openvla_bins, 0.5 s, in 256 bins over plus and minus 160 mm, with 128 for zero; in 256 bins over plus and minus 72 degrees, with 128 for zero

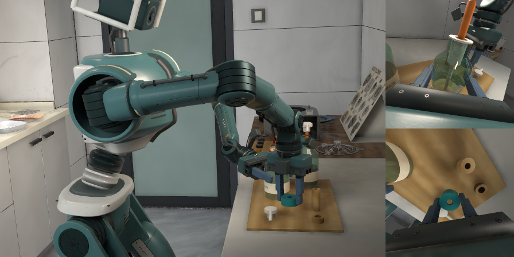R 258 184 1429, 6 98 21, 77 9 -63, 45. L 250 136 1556, 58 30 -76, -81 16 -56, 69. Base. Camera 557, -5 -97 -22

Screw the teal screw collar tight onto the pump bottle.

123 43 111 128 128 128 84 128 128 128 128 128 128 146 128 128 128
